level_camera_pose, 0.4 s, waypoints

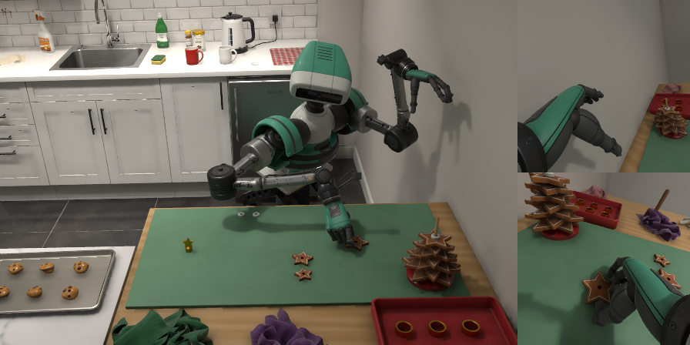R 267 1073 1465, 42 90 -4, -9 0 -100, 31, tips 16 15 108, 16 78 108, 6 43 74, -10 40 66, -21 39 59. L 515 702 1674, 9 77 -63, -64 53 56, 96, tips 15 12 123, 21 -106 124, 4 -106 125, -12 -107 122, -28 -104 102. Base. Camera 1093, -1 49 87, 100 3 0
R567768616542590496491500400031t500500500i500500500m500500500r500500500l500500500 L629676669509577437436553556096t500500500i500500500m500500500r500500500l500500500 B500500500

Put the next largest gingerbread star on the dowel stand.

R567772616542590496491500400031t500501500r500500499l501500499
